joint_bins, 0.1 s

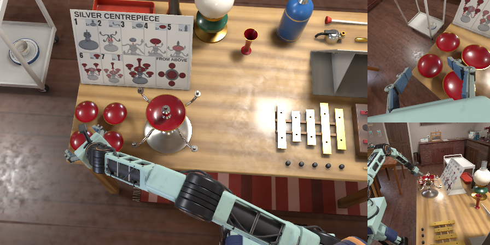R joints -72 58 -6 71 -32 17 49, 378 704 83, 43 46 -78, 75 -66 2, 110. Torso joints 340. Base. Camera -19 340 1381, 35 1 -94, 5 -100 1

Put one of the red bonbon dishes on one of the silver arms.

129 134 128 122 128 128 128 204 128 128 128 128
